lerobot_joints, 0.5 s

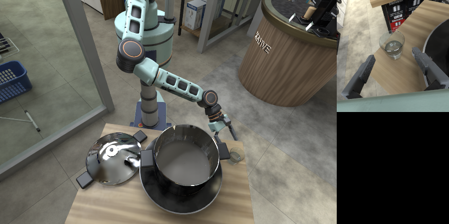R joints 9 105 69 85 15 -41 82, 660 426 97, 65 49 -57, 61 -79 1, 80. Torso joints 477. Camera 1029 105 815, -60 5 -80, 1 100 5
{"j1.pos": 9.0, "j2.pos": 105.1, "j3.pos": 69.3, "j4.pos": 84.8, "j5.pos": 14.8, "j6.pos": -41.0, "j7.pos": 82.1, "grip.pos": 100, "t1.pos": 477.0}

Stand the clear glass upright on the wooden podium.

{"j1.pos": 2.9, "j2.pos": 105.6, "j3.pos": 66.6, "j4.pos": 73.8, "j5.pos": 14.4, "j6.pos": -34.7, "j7.pos": 85.8, "grip.pos": 100, "t1.pos": 477.6}
